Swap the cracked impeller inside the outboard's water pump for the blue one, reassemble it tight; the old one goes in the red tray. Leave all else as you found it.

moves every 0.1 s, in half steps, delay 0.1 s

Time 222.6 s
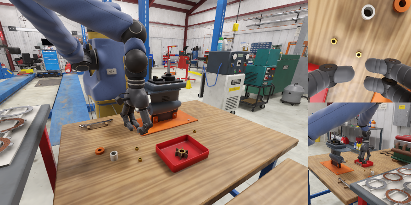C520 R485574372499600500432499574014t500481659i515517660m485517660e386441386

R501556503e498562467
R502536505e493558471
R501516503e492538482
R501504503
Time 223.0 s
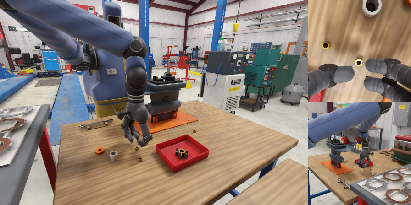C520 R485586372499600500432500574014t500481659i515517660m485517660e387453380

hold
hold
R500512496
R500528491501500498500
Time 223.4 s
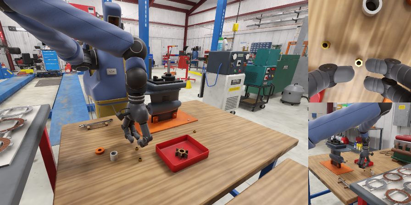C520 R485586372499600500432500574014t500481659i515517660m485517660e386455379

R501534494
R500528500
R501520503
R500512504
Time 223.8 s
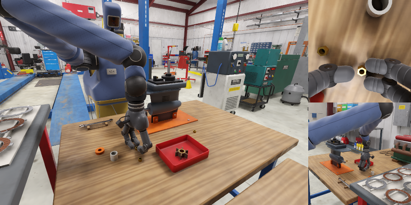C520 R485593370500600500432500574014t500481659i515517660m485517660e387459377

R501504503
hold
hold
Rt500505500i500495500m500495500
hold
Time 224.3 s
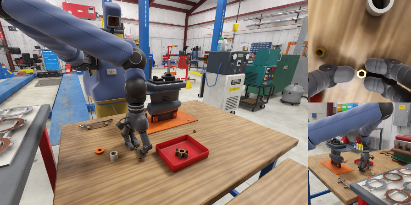C520 R485594371500600500432500574012t500482658i515516660m485516660e387460377

Ri500495500m500495500
Rt500503500i500495500m500495500
Rt500503500i500495500m500495500
Rt500503500i500495500m500495500
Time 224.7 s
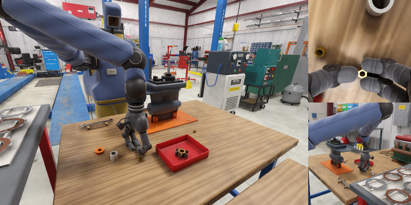C520 R485594371500600500432500574002t500486658i515511660m485511660e387460377

Rt500499500i500500499m500500499
Rt500500499i500500499m500500499
hold
Rt500502500i500498500m500498500
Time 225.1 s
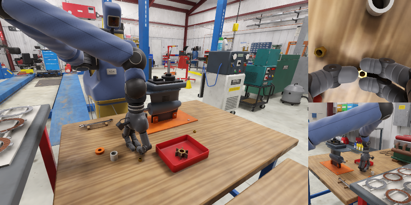C520 R485594371500600500432500574000t500487658i515509659m485510659e387460377

Rt500502500
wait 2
R501486503
R501468503
R501438503
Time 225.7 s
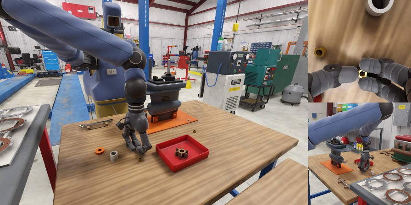C520 R485593371500600500432500574000t500487658i515509660m485509660e386459377

R501414503
R504396505e491444525
R507390511e495440529
R511388520499500502500e498442531
